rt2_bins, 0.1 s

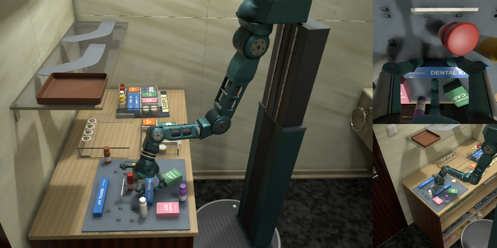R 486 91 36, 0 0 -100, -66 -75 0, 58, tips 0 -37 153, 33 19 152, -33 19 152. Base. Camera 592 1033 1014, -22 -79 -57, -97 24 4

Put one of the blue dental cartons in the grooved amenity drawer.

0 128 128 128 128 128 128 155 128 128 128 128 128 128 128 128 128 128 128 128
